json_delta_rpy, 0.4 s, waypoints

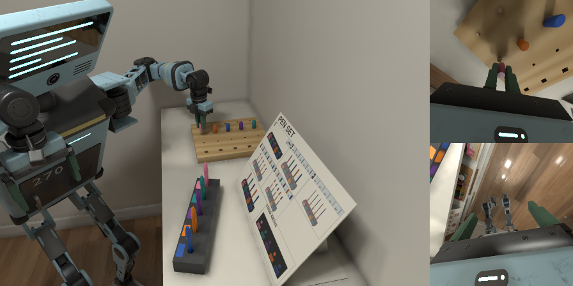R 347 -115 1065, 0 0 -100, 0 -100 0, 110. L 214 542 879, 0 0 -100, 100 -7 0, 16. Base. Camera 952 -259 1489, -54 65 -54, 79 62 -4

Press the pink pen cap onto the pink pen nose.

{"right": {"position": {"x": 0.3, "y": -0.2, "z": -0.3}}, "left": {"position": {"x": 102.8, "y": -108.9, "z": 61.6}, "rotation": {"roll": 0.1, "pitch": 0.4, "yaw": -0.1}, "grip": 0.00}}
